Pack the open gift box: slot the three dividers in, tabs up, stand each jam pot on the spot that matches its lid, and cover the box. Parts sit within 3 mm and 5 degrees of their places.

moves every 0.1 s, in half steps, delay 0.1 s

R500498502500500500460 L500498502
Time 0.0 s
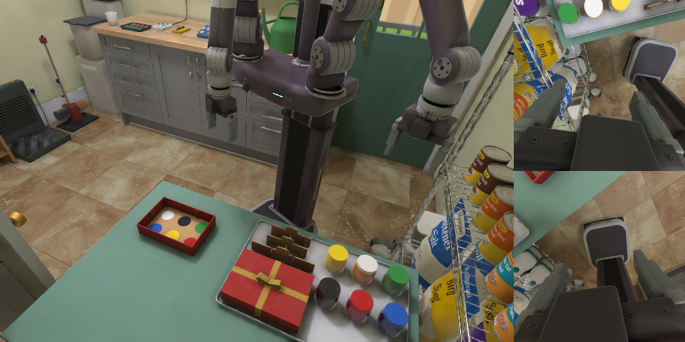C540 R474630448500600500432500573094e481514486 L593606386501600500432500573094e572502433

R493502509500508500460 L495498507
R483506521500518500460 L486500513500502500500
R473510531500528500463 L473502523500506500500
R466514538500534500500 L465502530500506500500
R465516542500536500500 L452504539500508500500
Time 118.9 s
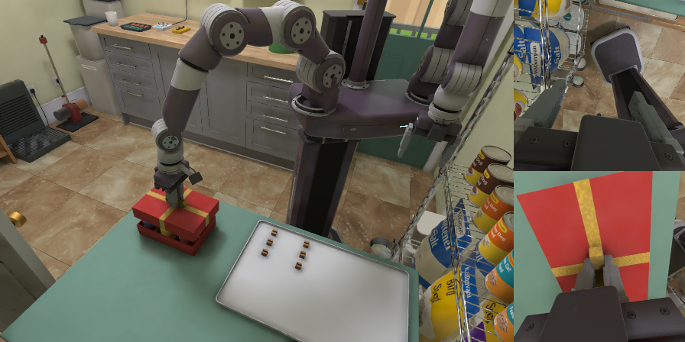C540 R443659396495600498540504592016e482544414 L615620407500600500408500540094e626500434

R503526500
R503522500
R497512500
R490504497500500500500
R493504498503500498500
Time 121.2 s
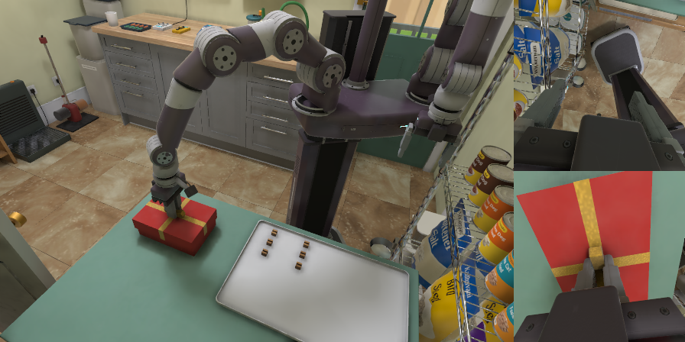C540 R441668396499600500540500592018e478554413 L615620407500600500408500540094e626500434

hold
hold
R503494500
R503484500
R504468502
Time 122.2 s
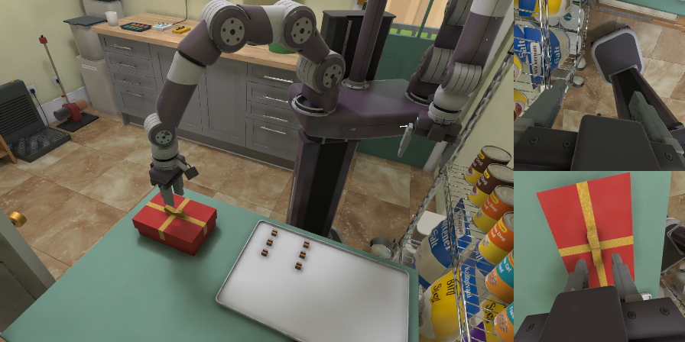C540 R445649397499600501540499592036e484537415 L615620407500600500408500540094e626500434

R540448520
R532466516
R521478511
hold
R504496502
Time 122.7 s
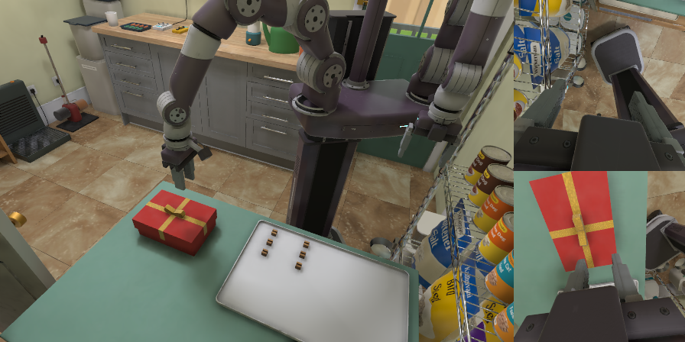C540 R452641401499600501540500592036e490528418 L615620407500600500408500540094e626500434

hold
hold
hold
hold
hold
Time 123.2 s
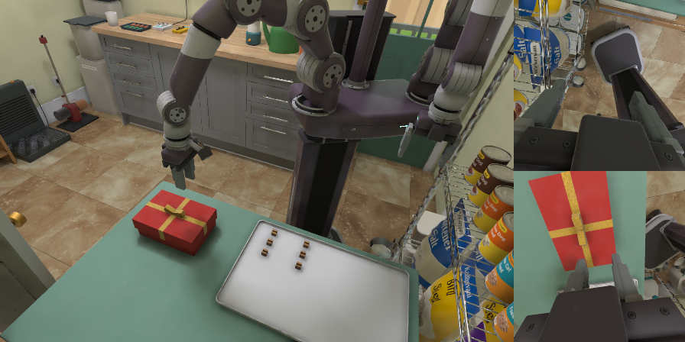C540 R452641400500600501540499592036e490528418 L615620407500600500408500540094e626500434

hold
hold
hold
hold
hold
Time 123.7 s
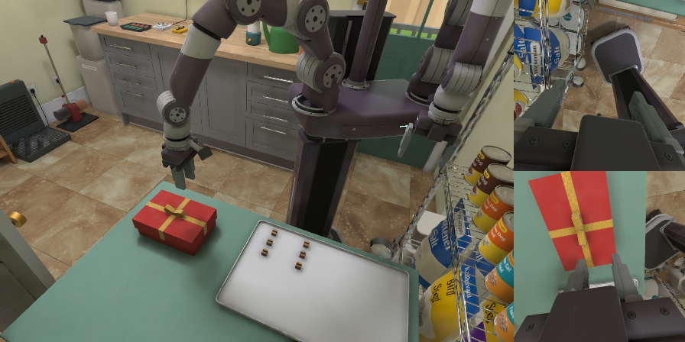C540 R452641400500600501540499592036e490528418 L615620407500600500408500540094e626500434

done
